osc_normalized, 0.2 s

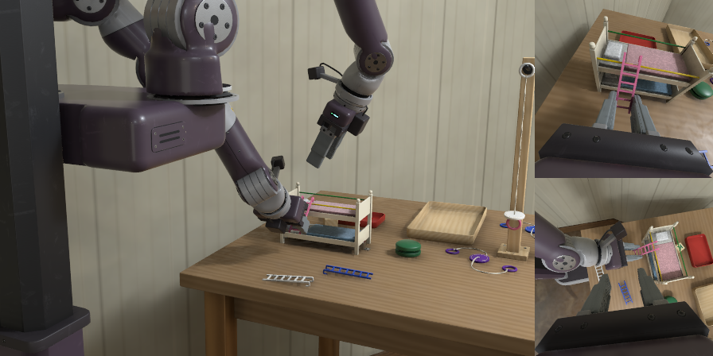R 437 -238 237, 14 47 -87, 99 -4 13, 48. L 508 -155 65, 82 0 -57, 0 -100 0, 28. Base. Camera -737 -705 480, 87 43 -22, 44 -90 0

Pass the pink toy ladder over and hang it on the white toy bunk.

[0.000, 0.000, 0.000, 0.000, 0.000, 0.000, -0.03, -0.005, 0.002, -0.020, 0.000, 0.000, 0.000, 0.47, 0.000, 0.000, 0.000]
